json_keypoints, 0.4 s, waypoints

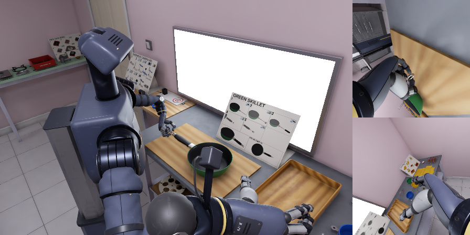R 372 -467 570, 64 67 -38, 68 -72 -12, 96, tips 15 -12 123, 21 106 124, 4 106 125, -13 107 122, -28 104 102. L 312 496 63, 67 -51 -54, 74 41 53, 9, tips 17 -30 106, 18 -64 108, 6 -43 74, -10 -40 66, -21 -39 60. Camera 157 -747 949, 12 84 -53, 98 -19 -7
{"right": {"points": [294.8, -546.7, 615.9, 332.2, -424.7, 577.2, 411.1, -508.6, 563.0], "thumb": [14.9, -12.0, 123.1], "index": [21.1, 105.6, 124.2], "middle": [3.9, 106.3, 125.3], "ring": [-12.5, 106.7, 121.6], "little": [-28.1, 104.4, 102.2]}, "left": {"points": [231.8, 557.3, 128.2, 322.5, 501.8, 70.6, 301.2, 490.2, 55.4], "thumb": [17.3, -30.0, 106.2], "index": [17.8, -64.1, 107.7], "middle": [6.4, -43.2, 74.2], "ring": [-10.0, -39.9, 66.3], "little": [-21.1, -38.9, 59.5]}}

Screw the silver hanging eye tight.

{"right": {"points": [293.7, -546.6, 616.2, 331.2, -424.7, 577.6, 410.0, -508.7, 563.4]}, "left": {"points": [231.3, 557.2, 129.4, 321.2, 502.0, 70.4, 299.6, 490.2, 55.6], "thumb": [17.4, -30.4, 106.4], "index": [17.1, -64.0, 107.6], "middle": [6.4, -42.9, 73.4], "ring": [-10.0, -39.8, 66.5], "little": [-20.8, -38.8, 59.6]}}
